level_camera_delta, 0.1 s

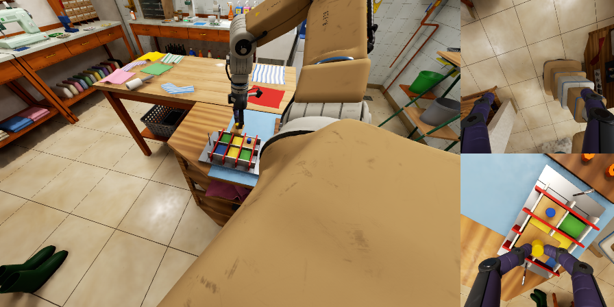R 32 415 508, 0 100 -1, 23 -1 -97, 14, tips 0 -15 145, 0 16 146. L -441 226 -210, 0 100 0, 50 0 87, 126, tips 0 75 146, 0 -74 147. Base. Head -60 50. Camera 566, 0 77 64, 100 0 0

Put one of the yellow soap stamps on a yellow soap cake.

R500506501500500500486t500515493i500477489 L499500500500500500500
